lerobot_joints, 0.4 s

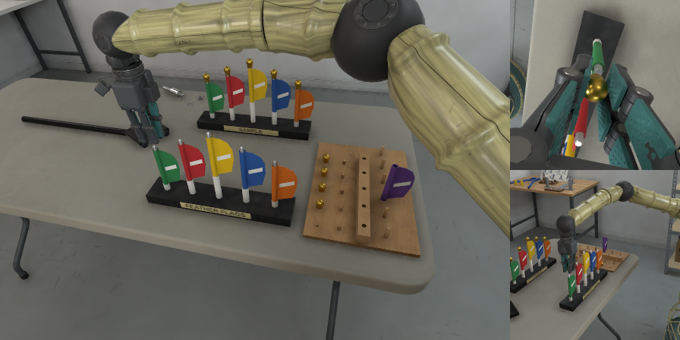R joints 114 1 57 53 129 83 -7, 926 89 963, -1 -1 -100, 75 -66 0, 18. Torso joints 496. Camera 235 129 1394, 68 -31 -66, -45 -89 -5
{"j1.pos": 114.3, "j2.pos": 1.5, "j3.pos": 57.3, "j4.pos": 53.2, "j5.pos": 128.5, "j6.pos": 82.8, "j7.pos": -6.9, "grip.pos": 16, "t1.pos": 495.7}

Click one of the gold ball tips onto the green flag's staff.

{"j1.pos": 113.0, "j2.pos": 0.4, "j3.pos": 55.7, "j4.pos": 52.3, "j5.pos": 128.8, "j6.pos": 82.0, "j7.pos": -7.3, "grip.pos": 0, "t1.pos": 496.5}
